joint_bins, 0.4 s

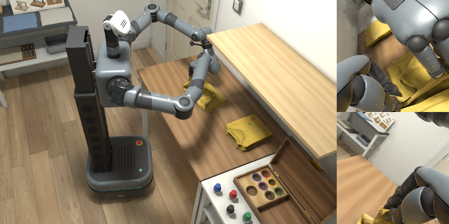R joints 77 39 -62 93 125 -63 -54, 484 110 148, -11 24 -97, -41 87 26, 0, tips 14 40 124, 24 50 125, 6 52 125, -13 47 121. L joints 82 73 -75 106 107 -58 -16, 586 159 148, -5 12 -99, -45 88 13, 0, tips 15 -38 125, 24 -50 125, 6 -51 126, -13 -48 121. Torso joints 510. Base. Camera 165 -1277 1300, 9 68 -72, 99 -10 3

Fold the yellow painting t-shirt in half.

107 139 141 118 145 119 99 0 128 128 128 128 128 128 128 128 128 128 128 128 139 90 119 100 116 110 141 0 128 128 128 128 128 128 128 128 128 128 128 128 128 128 128 128
